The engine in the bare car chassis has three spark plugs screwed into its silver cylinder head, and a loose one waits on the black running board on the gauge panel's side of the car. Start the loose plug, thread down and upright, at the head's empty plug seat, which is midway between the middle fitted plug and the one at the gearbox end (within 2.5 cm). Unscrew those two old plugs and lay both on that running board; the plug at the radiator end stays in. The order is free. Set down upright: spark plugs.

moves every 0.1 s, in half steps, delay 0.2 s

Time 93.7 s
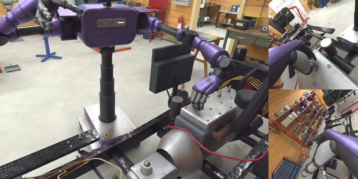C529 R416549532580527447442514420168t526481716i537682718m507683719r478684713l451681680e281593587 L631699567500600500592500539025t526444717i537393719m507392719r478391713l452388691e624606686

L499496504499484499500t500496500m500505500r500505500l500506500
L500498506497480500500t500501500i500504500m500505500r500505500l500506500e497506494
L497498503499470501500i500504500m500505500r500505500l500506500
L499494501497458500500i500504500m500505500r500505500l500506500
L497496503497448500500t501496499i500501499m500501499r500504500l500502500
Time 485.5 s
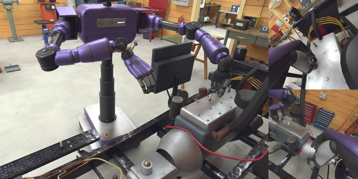C529 R535668571524595519570497428066t526536718i537628720m507628719r478629712l452632691e374618554 L688697610499600500463500407009t526436717i537403719m506399719r478405713l452402691e626592686

hold
hold
hold
L493492507500508500500t499487496i499505498m501505497
L495496506500514500500t500497499i500501499m500501499
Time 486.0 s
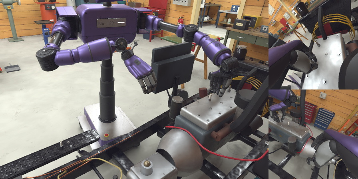C529 R535667571524595519570497429066t526536718i537628720m507628719r478629712l452632691e374617554 L688697610499600500472500404009t526437717i538404718m506400720r478405713l452402691e623595682

L495496506500524500500t500501500i500499500m500499500r500499500l500499500e488502486
L496496504499536501500t500503500i500498500m500498500r500497500l500497500
L497496503499548501500t499503500i500496500m500496500r500496500l500496500
L497498503500558503500t499505500i500494500m500493500r500492500l500492500
L496498502500566503500t499505500i500493500m500493499r500488500l500489500e524484539
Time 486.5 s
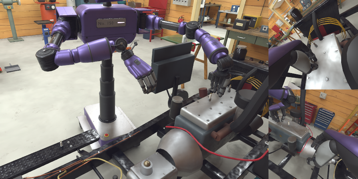C529 R535668571524595519570497429066t526536718i537628720m507628719r478629712l452632691e374618554 L688697610501600500452500412014t527439717i538401719m506398720r478404713l452400691e628590689

L494498500499572501500t500503500i499494501m501496500
Re509506503 L494496503499582501500m501500500r500495500e534480570
L493496504499592504500
L495496506499600504500e538492603
L493498507497602503500e534500613
